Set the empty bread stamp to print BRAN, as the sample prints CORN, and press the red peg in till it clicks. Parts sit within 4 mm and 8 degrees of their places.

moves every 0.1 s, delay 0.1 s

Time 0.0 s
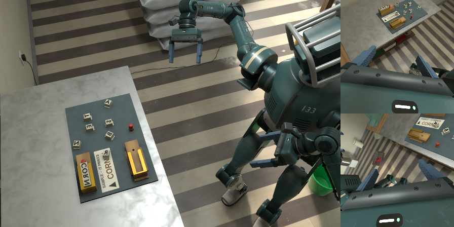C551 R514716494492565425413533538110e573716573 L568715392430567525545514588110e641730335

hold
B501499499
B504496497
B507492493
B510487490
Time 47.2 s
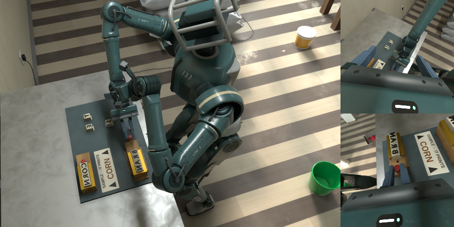C551 R457780446523563425404499470016e441691539 L454715458447567552577514562110e497730376

hold
hold
R501500499
hold
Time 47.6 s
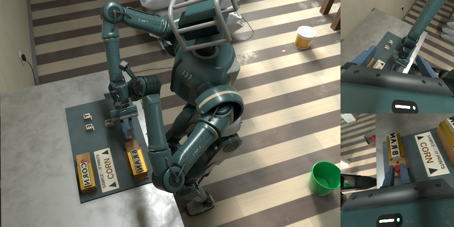C551 R457780446523562425404500471016e441691539 L454715458447567552577514562110e497730376

R500500500
hold
R500500499
R502501492
R505502485499500500500
R506503481
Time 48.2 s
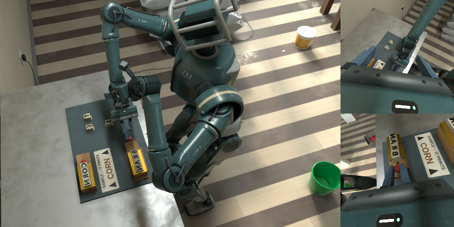C551 R458780443523562425404500471016e440693537 L454715458447567552577514562110e497730376

R506503481498500500500
R505504487
R501506494
R500508498
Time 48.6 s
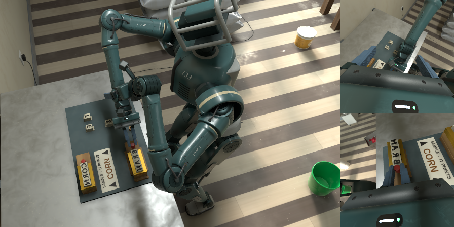C551 R460782437523561424404499471016e438700535 L454715458447567552577514562110e497730376

R500508499
R500510500
R500514500
R500517500
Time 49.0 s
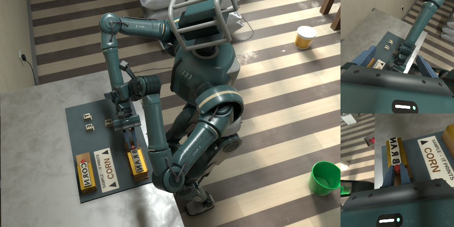C551 R460785437523560424404499471016e436706536 L454715458446567552577514562110e497730376

R500519501
R500520501
R500514501
hold
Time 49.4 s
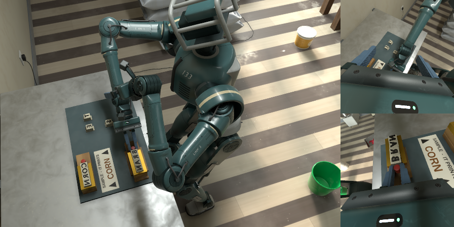C551 R460787437523558422404499471016e435710538 L454715458446567552577514562110e497730376

hold
R500506500
R500500500
R500499500
